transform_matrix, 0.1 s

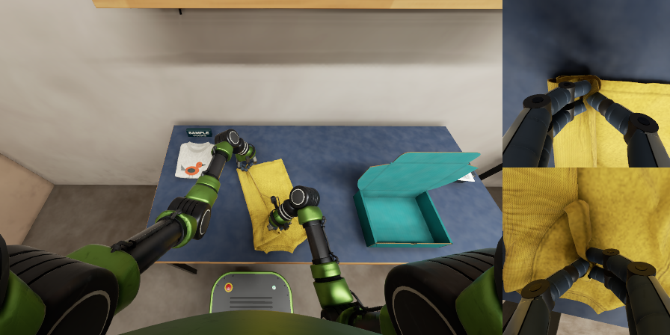R 346 -106 33, 0 0 -100, 40 -92 0, 0, tips 0 -4 146, 12 8 147, -12 9 146. L 634 24 27, 0 0 -100, 25 -97 0, 0, tips 0 9 145, 12 -3 147, -12 -3 147. Base. Head 0 58. Camera 102 0 880, 53 0 -85, 0 -100 0
right matrix: 0.916 0.402 -0.002 0.346 0.402 -0.916 0.001 -0.106 -0.002 -0.002 -1.000 0.033; gripper: 0.000; thumb: 0.000 -0.004 0.146; index: 0.012 0.008 0.147; middle: -0.012 0.009 0.146
left matrix: 0.968 0.251 -0.001 0.634 0.251 -0.968 -0.002 0.024 -0.002 0.002 -1.000 0.027; gripper: 0.000; thumb: 0.000 0.009 0.145; index: 0.012 -0.003 0.147; middle: -0.012 -0.003 0.147
base: 0.000 0.000 0.000
head: 0.002 1.012

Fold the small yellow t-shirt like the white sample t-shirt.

right matrix: 0.916 0.401 -0.012 0.346 0.402 -0.915 0.028 -0.106 0.000 -0.030 -1.000 0.033; thumb: 0.000 0.013 0.136; index: 0.012 -0.006 0.141; middle: -0.012 -0.004 0.141
left matrix: 0.966 0.259 -0.011 0.634 0.259 -0.966 0.024 0.025 -0.004 -0.026 -1.000 0.027; thumb: 0.000 -0.008 0.137; index: 0.012 0.010 0.140; middle: -0.012 0.011 0.140
